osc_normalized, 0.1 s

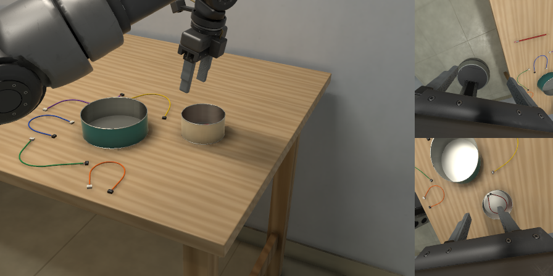R 314 -675 148, 16 13 -98, 50 -87 -4, 60. L 524 -61 277, 0 0 -100, 0 -100 0, 110. Camera -539 -189 608, 73 -45 -52, -51 -86 2

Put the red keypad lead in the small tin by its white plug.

[-0.010, 0.013, 0.029, -0.017, 0.024, 0.001, -0.14, 0.000, 0.000, 0.000, 0.000, 0.000, 0.000, -1.00]
